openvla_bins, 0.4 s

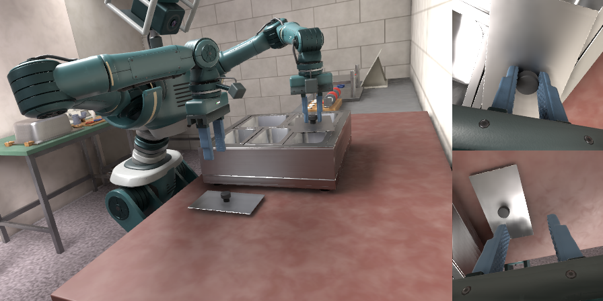R -25 -1 760, 13 95 30, -43 32 -84, 48. L 244 -93 957, 13 94 30, 97 -5 -24, 25. Base. Camera 383, -14 -95 -29

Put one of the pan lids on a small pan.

128 128 128 129 129 128 112 106 145 81 133 164 138 0 128 128 128
